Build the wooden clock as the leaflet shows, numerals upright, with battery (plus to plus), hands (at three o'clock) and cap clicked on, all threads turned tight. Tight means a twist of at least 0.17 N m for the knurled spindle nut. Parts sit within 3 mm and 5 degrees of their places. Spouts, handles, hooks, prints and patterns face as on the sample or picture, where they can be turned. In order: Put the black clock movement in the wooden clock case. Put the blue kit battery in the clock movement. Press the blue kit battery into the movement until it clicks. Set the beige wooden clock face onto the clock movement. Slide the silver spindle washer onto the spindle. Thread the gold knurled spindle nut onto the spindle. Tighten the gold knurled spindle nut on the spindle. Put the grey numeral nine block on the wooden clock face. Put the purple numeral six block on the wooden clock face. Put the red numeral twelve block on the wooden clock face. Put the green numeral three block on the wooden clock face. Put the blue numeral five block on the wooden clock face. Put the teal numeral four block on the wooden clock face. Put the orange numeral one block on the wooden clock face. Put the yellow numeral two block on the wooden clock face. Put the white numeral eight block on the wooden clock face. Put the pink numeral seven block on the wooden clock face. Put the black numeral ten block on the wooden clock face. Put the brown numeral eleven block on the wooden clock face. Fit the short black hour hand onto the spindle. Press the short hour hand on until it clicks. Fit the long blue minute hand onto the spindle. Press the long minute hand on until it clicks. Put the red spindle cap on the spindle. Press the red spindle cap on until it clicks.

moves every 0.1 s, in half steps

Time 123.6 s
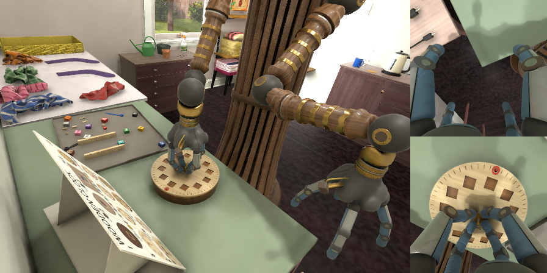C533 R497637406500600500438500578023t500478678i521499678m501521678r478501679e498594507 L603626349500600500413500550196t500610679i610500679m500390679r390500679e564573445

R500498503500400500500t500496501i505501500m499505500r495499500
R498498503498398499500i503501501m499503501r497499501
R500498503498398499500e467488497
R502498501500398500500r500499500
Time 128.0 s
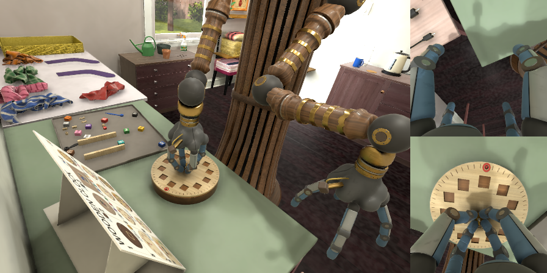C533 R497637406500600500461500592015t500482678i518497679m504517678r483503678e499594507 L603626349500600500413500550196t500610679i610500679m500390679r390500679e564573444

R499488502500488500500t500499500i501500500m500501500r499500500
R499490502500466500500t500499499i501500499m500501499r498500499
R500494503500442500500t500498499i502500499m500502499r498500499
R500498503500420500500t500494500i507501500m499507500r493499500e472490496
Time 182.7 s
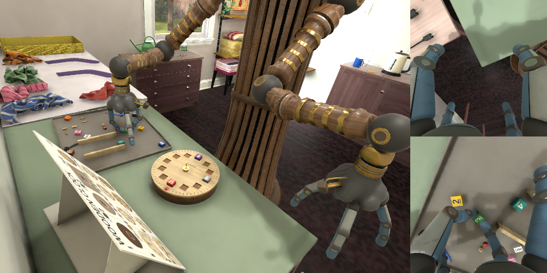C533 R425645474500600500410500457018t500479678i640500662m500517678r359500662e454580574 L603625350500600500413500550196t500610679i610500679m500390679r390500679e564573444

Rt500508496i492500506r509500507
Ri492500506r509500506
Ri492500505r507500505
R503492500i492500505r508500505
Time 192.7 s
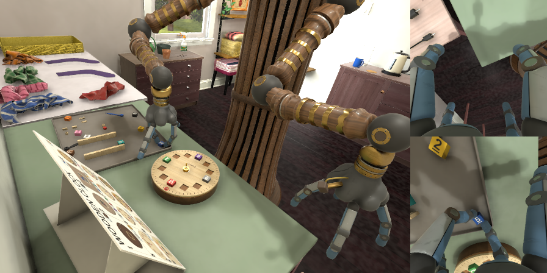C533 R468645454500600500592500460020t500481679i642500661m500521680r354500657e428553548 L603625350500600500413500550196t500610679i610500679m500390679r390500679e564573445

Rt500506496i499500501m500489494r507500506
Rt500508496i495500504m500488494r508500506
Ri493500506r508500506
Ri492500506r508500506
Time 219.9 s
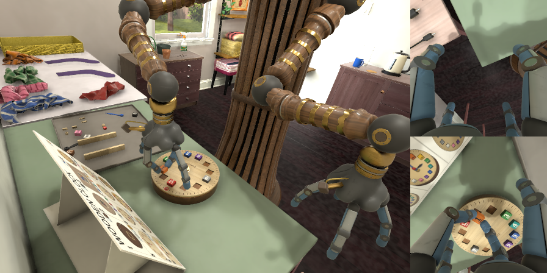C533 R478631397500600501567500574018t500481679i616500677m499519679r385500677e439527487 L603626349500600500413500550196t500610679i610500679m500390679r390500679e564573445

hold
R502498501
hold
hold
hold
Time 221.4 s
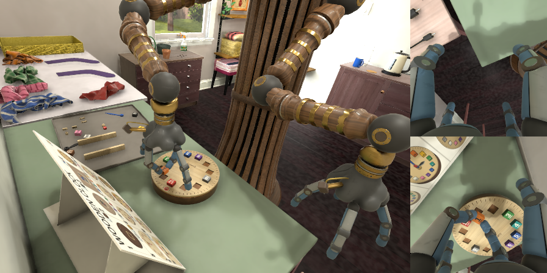C533 R479631396500600500567500574018t500481678i616500677m499519679r385500677e439528487 L603626349500600500413500550196t500610679i610500679m500390679r390500679e564573445

R498504499500494500500
R500510500500494500500
R500514500
R500516500500498500500
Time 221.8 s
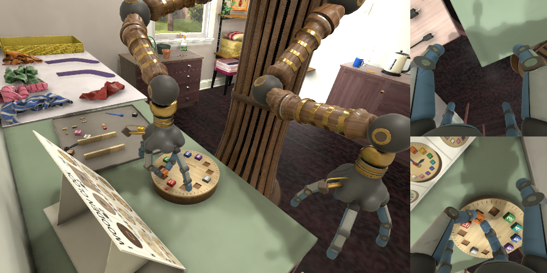C533 R478634396500600500564500577018t500481678i616500677m499519679r385500677e440529487 L603626349500600500413500550196t500610679i610500679m500390679r390500679e564573445

R502514501
R503510502
R502506501
hold
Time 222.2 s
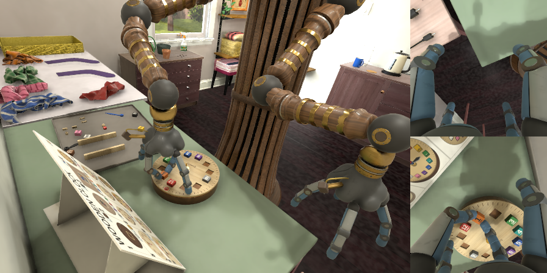C533 R478636396500600500563500577018t500481678i616500677m499519679r385500677e441531487 L603626349500600500413500550196t500610679i610500679m500390679r390500679e564573445

R500500503
hold
hold
R502500501t500506497m501492496
Rt500502499m500497499
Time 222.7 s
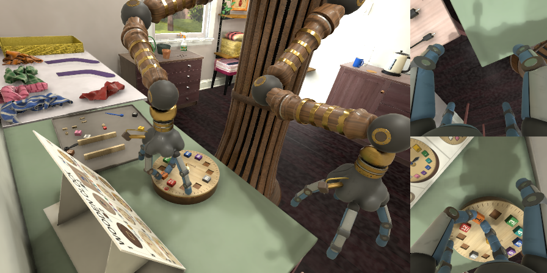C533 R478637396500600500563500577018t500481678i616500677m499519679r385500677e441531487 L603626349500600500413500550196t500610679i610500679m500390679r390500679e564573445

Rt500499500m500501500
Rt500499500
R500496503t500499500m500502500
R500494503t500498500m500503500
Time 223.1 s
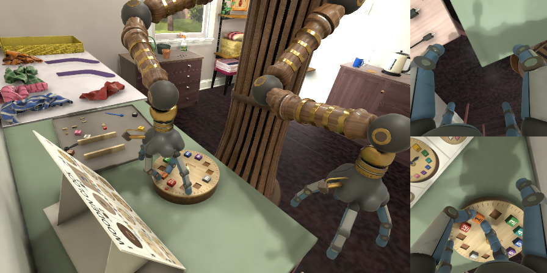C533 R478637396500600500563500577022t500479679i616500677m499521679r385500677e441531487 L603626349500600500413500550196t500610679i610500679m500390679r390500679e564573445

R502494501t500497500m500504500
Ri506500497r494500497
Ri516500491r482500491
Rt500499500i520500488r480500489
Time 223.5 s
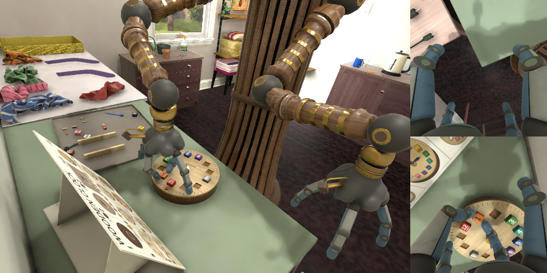C533 R478636396500600500563500577028t500476679i622500674m499525679r378500674e441530487 L603626349500600500413500550196t500610679i610500679m500390679r390500679e564573445

R500496503t500498500i520500487m501502500r481500488
R500490503i515500489r487500490
R499482507500502500500r490500492e496488499
R490470525500510500500i506500496
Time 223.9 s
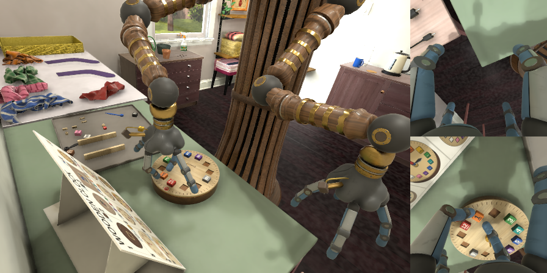C533 R478634396500600500564500577032t500474679i642500660m500526679r358500661e440529487 L603626349500600500413500550196t500610679i610500679m500390679r390500679e564573445

R479462550500518500500r497500497
R464472581500528500500r499500499
R453486606501538498500i501500499r499500499e443498595
R447496621501544498500e445500607
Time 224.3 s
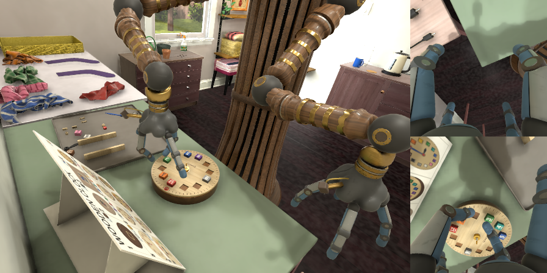C533 R471629413500600499579500562032t500474679i645500658m500526679r354500658e429526503 L603626349500600500413500550196t500610679i610500679m500390679r390500679e564573445

R444498624501546498500e451502614
R444500627503546500500
R446500625503546500500
R446504625503548500500
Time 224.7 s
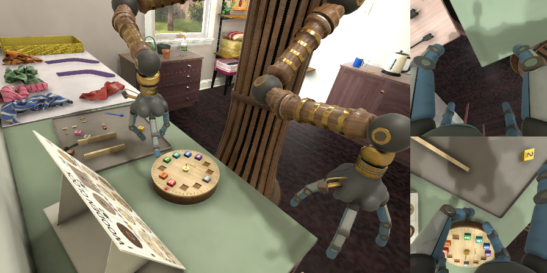C533 R458628440500600499595500530032t500474679i646500657m500526679r354500658e419527532 L603625350500600500413500550196t500610679i610500679m500390679r390500679e564573445

R446508625503548500500
R446518625503546500500e496508629
R447524621503544500500e504504622
R454526604502538501500
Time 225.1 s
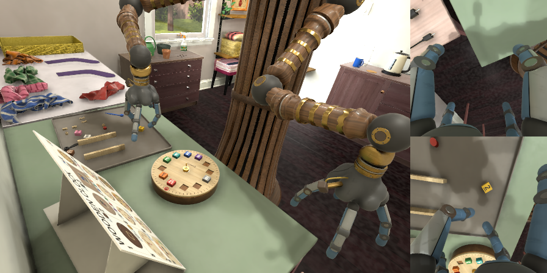C533 R445632468500600500600500494032t500474679i646500657m500526679r354500658e418528563 L603625350500600500413500550196t500610679i610500679m500390679r390500679e564573444

R466526583502530501500
R479518552503520500500
R490508525502510501500
R498502509
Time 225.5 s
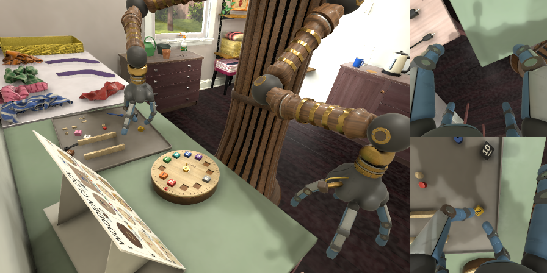C533 R440636481500600500597500477032t500474679i646500657m500526679r354500658e420530577 L603625350500600500413500550196t500610679i610500679m500390679r390500679e564573444

hold
hold
R502498501
hold
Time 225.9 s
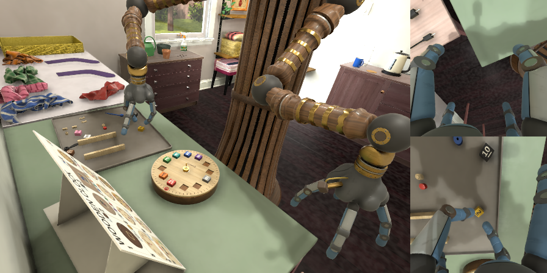C533 R439637481500600500597500477032t500474679i646500657m500526679r354500658e420530577 L603625350500600500413500550196t500610679i610500679m500390679r390500679e564573444

hold
hold
hold
hold
hold
hold
R503498500
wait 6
R504502501
R503510502500498500500
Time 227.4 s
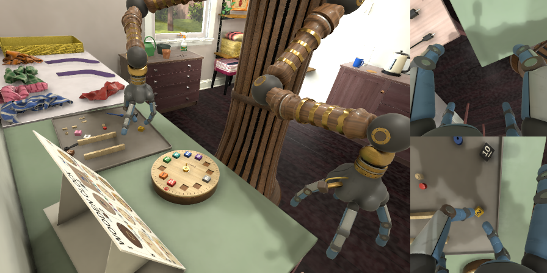C533 R440637481500600500597500478032t500474679i646500657m500526679r354500658e420530577 L603625350500600500413500550196t500610679i610500679m500390679r390500679e564573444

R503518502
R503524500
R503524500
R502522501
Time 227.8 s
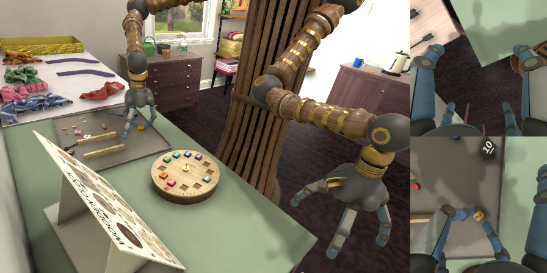C533 R440642481500600500598500478032t500474679i646500657m500526679r354500658e421533576 L603625350500600500413500550196t500610679i610500679m500390679r390500679e564573444

R502518501
R503512502
hold
hold
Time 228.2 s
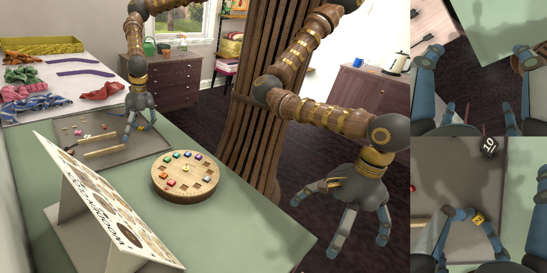C533 R440645481500600500598500478032t500474679i646500657m500526679r354500658e422535576 L603625350500600500413500550196t500610679i610500679m500390679r390500679e564573444

hold
Rt500505500m500494500
R503498500
Rt500505500m500494499
Rt500505500m500493499
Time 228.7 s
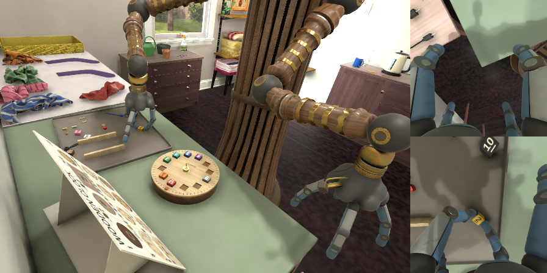C533 R440645481500600500598500478022t500479679i646500657m500521679r354500658e422535575 L603625350500600500413500550196t500610679i610500679m500390679r390500679e564573444

Rt500505500
Rt500501499m500498499
Rt500504497i497500503m500494496r503500502
Rt500507495i493500506m500489493r507500506
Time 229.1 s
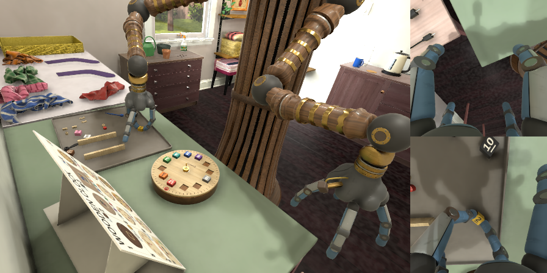C533 R440645481500600500598500478019t500481679i645500658m500519679r356500659e422535575 L603625350500600500413500550196t500610679i610500679m500390679r390500679e564573444

Rt500508495i492500506m500488493r508500506
Rt500508496i492500506r508500506
Ri492500506r508500506
Ri492500505r508500505
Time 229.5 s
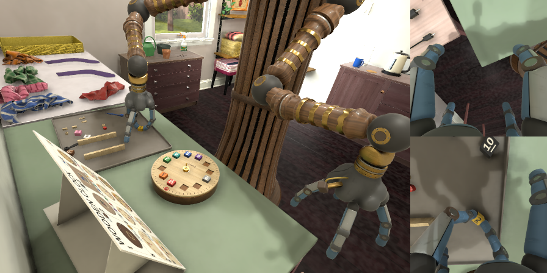C533 R440645481500600500598500478018t500481678i635500666m500519678r366500667e422535575 L603625350500600500413500550196t500610679i610500679m500390679r390500679e564573444

Ri492500505r508500505
R502494501i492500505r508500505
R503490500i492500505r508500505
R504476495500506500500i492500505r509500505
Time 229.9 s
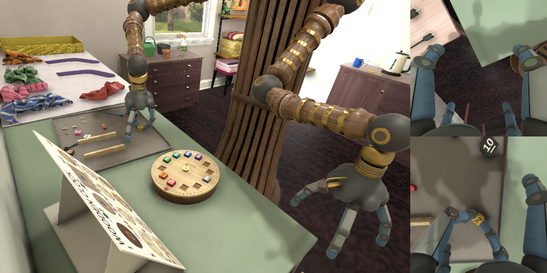C533 R440644481500600500597500478018t500481678i625500672m500519678r375500673e422534576 L603625350500600500413500550196t500610679i610500679m500390679r390500679e564573444

R509456489500516500500i491500504m500489495r509500504
R515442474500536500500i492500504r507500504
R523436457500558500500
R530446445500574500500
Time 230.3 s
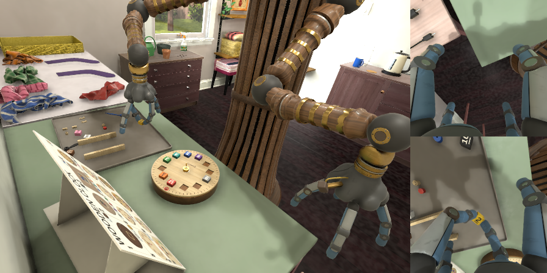C533 R443631474500600500584500446018t500481678i616500677m500519679r383500677e421535574 L603625350500600500413500550196t500610679i610500679m500390679r390500679e564573444

R532466436500584500500e510546445
R536484431500588500500
R536494431500590500500
R536498434500590500500
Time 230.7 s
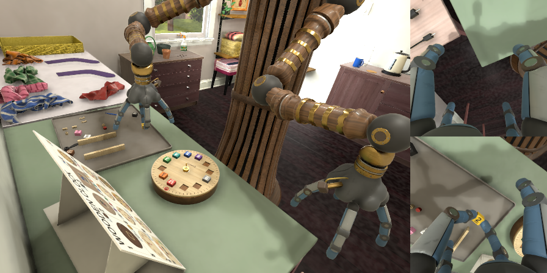C533 R450628458500600500530500405018t500481678i616500677m500519679r384500677e425548561 L603626349500600500413500550196t500610679i610500679m500390679r390500679e564573444

R536500434500588500500
R536500434500588503500e535556429
R536500434500590503500e538552428
R534498433499590502500e543552432
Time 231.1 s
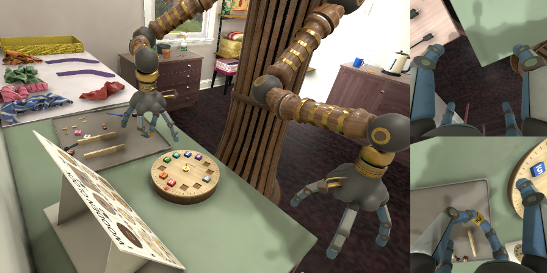C533 R458628443500600501462501408018t500481678i616500677m500519679r384500677e434561546 L603625350500600500413500550196t500610679i610500679m500390679r390500679e564573445

R534498433499588502500e546548432
R535498436499588502500e548542431
R535498436499590502500e550538433
R535500436499590502500e551532431
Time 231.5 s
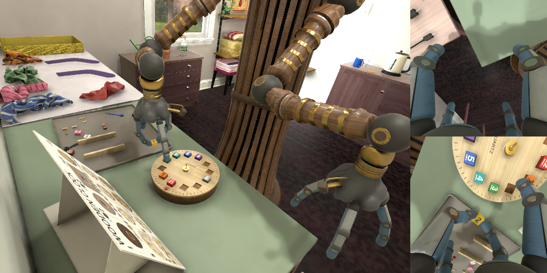C533 R465628428501600501411501454018t500481678i616500677m500519679r384500677e445571531 L603625350500600500413500550196t500610679i610500679m500390679r390500679e564573445

R534502433499588502500e551526431
R534504433499588502500e550522433
R533508435498588503500e549518434
R531508441498580503500e545512442
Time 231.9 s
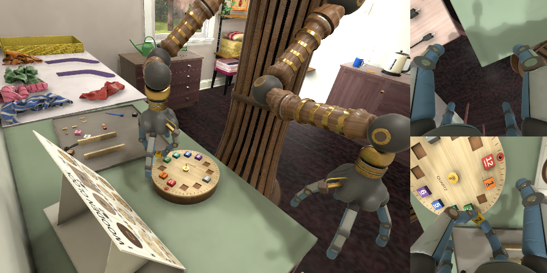C533 R472630414500600502402500520018t500481678i616500677m500519679r384500677e456576516 L603626349500600500413500550196t500610679i610500679m500390679r390500679e564573445

R527506450498568503500e538506451
R518504464496548502500e527502465
R510502480497526500500e515500481
R503498492497510500500e505498491
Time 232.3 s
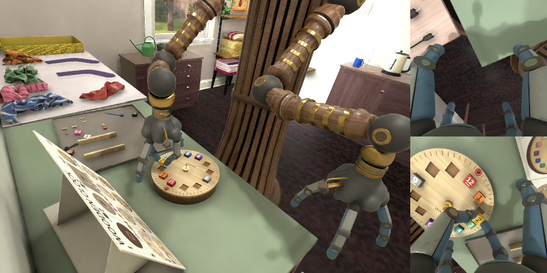C533 R476632407500600501413500550018t500481678i616500677m500519679r384500677e463577508 L603626349500600500413500550196t500610679i610500679m500390679r390500679e564573445

R501498498
hold
R499498502499500502500
hold
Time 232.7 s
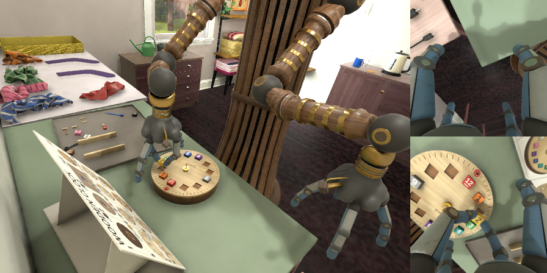C533 R475632406500600500414500551018t500481678i616500677m500519679r384500677e463578509 L603626350500600500413500550196t500610679i610500679m500390679r390500679e564573445

R502498501
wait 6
R500498503
hold
R500498503
hold
hold
Rm499488494
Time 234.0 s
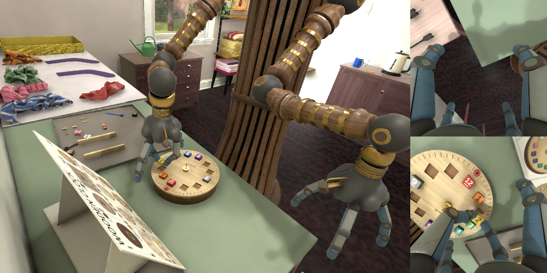C533 R475631406500600500414500550018t500481678i616500677m500519679r384500677e463578509 L603626349500600500413500550196t500610679i610500679m500390679r390500679e564573445

hold
hold
R500502500
R500506500500498500500
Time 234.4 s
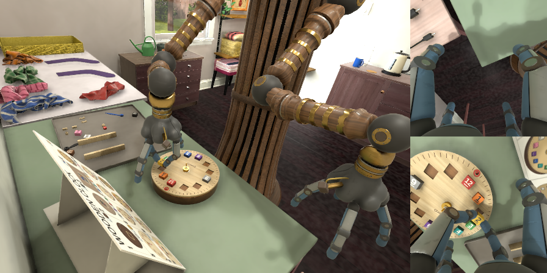C533 R475632406500600500413500550018t500481678i616500677m500519679r384500677e463578509 L603626349500600500413500550196t500610679i610500679m500390679r390500679e564573445

R500510500
R500514500500498500500
R502516501
R502514501
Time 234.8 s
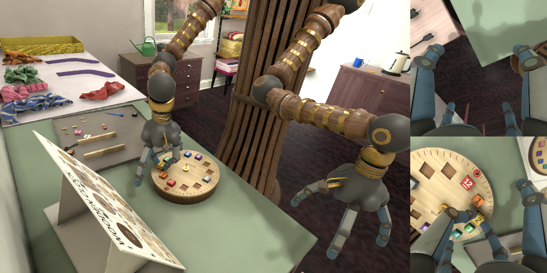C533 R475636406500600500413500549018t500481678i616500677m500519679r384500677e463578509 L603626349500600500413500550196t500610679i610500679m500390679r390500679e564573445

R502510501
R502506501
hold
R502500504
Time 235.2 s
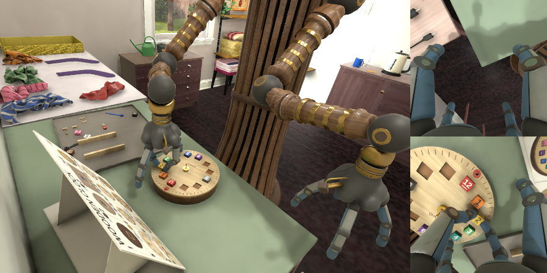C533 R475637406500600500413500549018t500481678i616500677m500519679r384500677e464579509 L603626349500600500413500550196t500610679i610500679m500390679r390500679e564573445

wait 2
R502500501t500506497m500491495
Rt500502499m500497499
Rt500499500m500501500
Rt500498500m500501500
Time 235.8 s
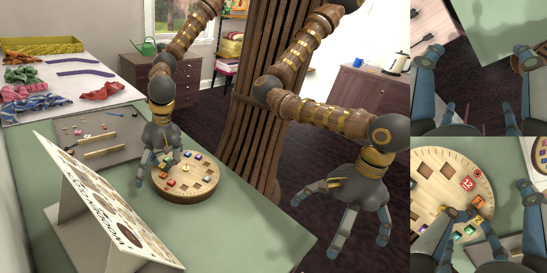C533 R475637406500600500413500549020t500480679i616500677m500520679r384500677e464579509 L603626350500600500413500550196t500610679i610500679m500390679r390500679e564573445

R499498502t500498500m500502500
R499496502t500497500m500503500
Rt500497500m500503500
R502496501t500498500i509500496m500503500r492500496
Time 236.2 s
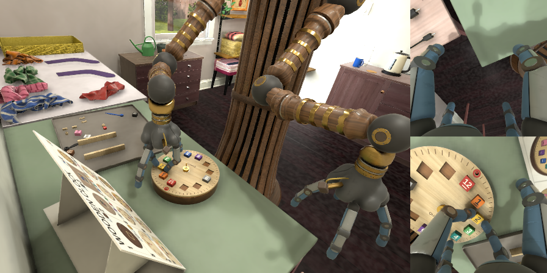C533 R475637406500600500413500549026t500477679i616500677m500522679r384500677e464579509 L603626349500600500413500550196t500610679i610500679m500390679r390500679e564573445

Ri519500490r483500490
Ri519500489r483500490
Rt500497500i515500490m500503500r484500489
R500492503i511500491m500503500r485500489
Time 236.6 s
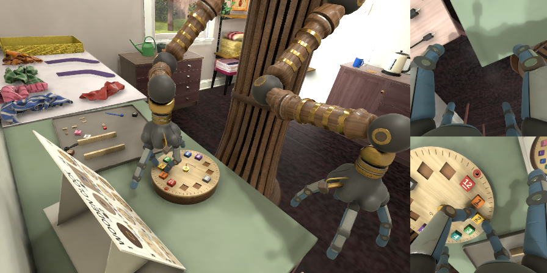C533 R475636406500600500413500549030t500475679i637500665m500525679r364500666e464579509 L603626349500600500413500550196t500610679i610500679m500390679r390500679e564573445

R496484505500498500500i510500492r489500491
R483472512500494500500i507500494r493500494e482488504
R464462523500490500500e471486515
R435470538500484500500i501500499r495500496e464488530
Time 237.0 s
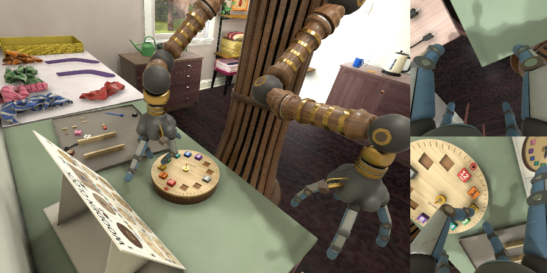C533 R469630409499600500410500543033t500473679i643500660m500527679r358500661e460577511 L603626349500600500413500550196t500610679i610500679m500390679r390500679e564573445

R412484551500478500500i503500497e460490545
R399492558501474498500r496500496e458488554
R394496562501472498500r499500499e457484555
R390498564500472500500i504500496e457480555
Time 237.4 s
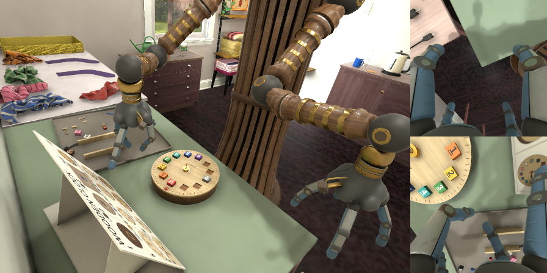C533 R446629422500600500403500524033t500473679i643500660m500527679r354500657e451575524 L603625350500600500413500550196t500610679i610500679m500390679r390500679e564573445

R390498564500470500500e458478554
R391498562500470500500e462476549
R392500563502472501500e463474545
R392504563502472501500e465472541
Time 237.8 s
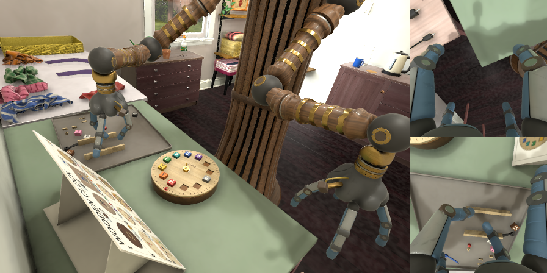C533 R421630436500600500400500501033t500473679i643500660m500527679r354500657e443571537 L603625350500600500413500550196t500610679i610500679m500390679r390500679e564573444

R391508562500472500500e468470538
R392516563500472500500e473472535
R396522561502472501500e476474527
R414522552500476503500e481478518
